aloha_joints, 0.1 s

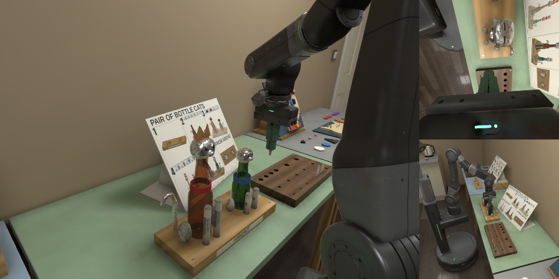R joints 39 18 94 0 67 -117, 333 -303 212, 0 0 -100, 98 -20 0, 0. Torso joints 377. Base. Camera 124 390 483, 48 -80 -35, -85 -53 5
[0.674, 0.322, 1.646, -0.005, 1.172, -2.046, 0.00, 0.377, 0.000, 0.000, 0.000]

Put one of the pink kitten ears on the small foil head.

[0.567, 0.266, 1.614, 0.002, 1.262, -1.942, 0.00, 0.376, 0.000, 0.000, 0.000]
